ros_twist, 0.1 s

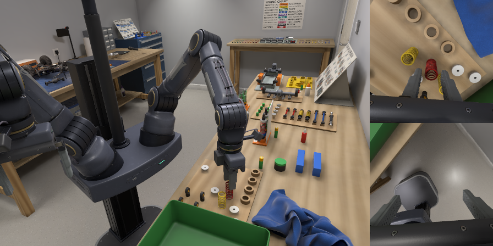R 310 -379 254, 0 1 -100, -39 -92 -1, 110. L 518 53 75, 0 0 -100, 82 -57 0, 34. Base. Camera 854 -449 589, -64 62 -45, 72 69 -7

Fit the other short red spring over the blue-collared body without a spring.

right_twist: {linear: {x: 0.000, y: 0.000, z: 0.000}, angular: {x: 0.00, y: 0.00, z: 0.00}}
right_gripper: {position: 0.110}
left_twist: {linear: {x: -0.001, y: 0.004, z: -0.065}, angular: {x: 0.00, y: 0.00, z: 0.00}}
left_gripper: {position: 0.034}
cmd_vel: {linear: {x: 0.000, y: 0.000}, angular: {z: 0.00}}
